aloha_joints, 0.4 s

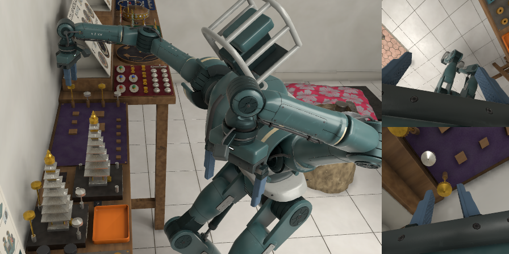R joints 121 71 -117 59 -83 98 -156, 442 -602 126, 0 1 -100, 61 79 1, 40. L joints 3 127 27 97 -49 109 -136, 323 382 337, 2 3 -100, 37 -93 -2, 110. Torso joints 266. Base. Camera 728 939 923, -40 -74 -55, -90 44 6
[0.056, 2.219, 0.470, 1.685, -0.848, 1.907, -2.377, 1.00, 2.119, 1.231, -2.034, 1.031, -1.443, 1.711, -2.716, 0.36, 0.266, 0.000, 0.000, 0.000]

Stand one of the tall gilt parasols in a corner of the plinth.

[0.056, 2.220, 0.470, 1.685, -0.848, 1.908, -2.377, 1.00, 2.110, 1.237, -2.033, 1.034, -1.450, 1.696, -2.772, 0.36, 0.266, 0.000, 0.000, 0.000]
